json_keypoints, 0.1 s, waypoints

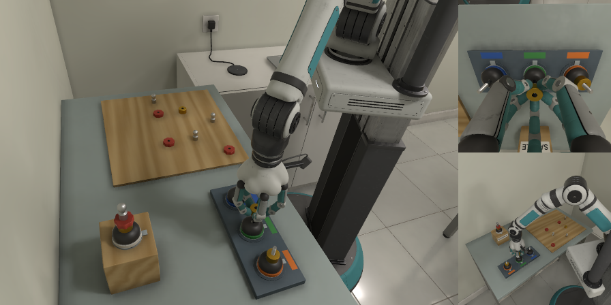R 326 489 96, 0 0 -100, 52 86 0, 21, tips 0 -20 147, 19 -6 147, 10 15 146, -11 15 147, -17 -5 147. Base. Camera 410 991 668, -2 -77 -64, -100 -5 8
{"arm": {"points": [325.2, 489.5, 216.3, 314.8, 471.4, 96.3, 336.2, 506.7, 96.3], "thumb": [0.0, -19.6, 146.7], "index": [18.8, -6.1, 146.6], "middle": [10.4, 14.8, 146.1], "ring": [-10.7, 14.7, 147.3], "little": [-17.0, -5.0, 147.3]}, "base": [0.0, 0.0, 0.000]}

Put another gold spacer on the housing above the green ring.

{"arm": {"points": [325.2, 489.3, 209.3, 318.1, 477.1, 89.4, 332.2, 500.7, 89.3], "thumb": [0.0, -8.6, 141.2], "index": [3.9, -0.6, 138.5], "middle": [2.0, 2.3, 138.0], "ring": [0.0, -0.6, 136.9], "little": [0.4, -1.0, 137.6]}, "base": [0.0, 0.1, 0.000]}
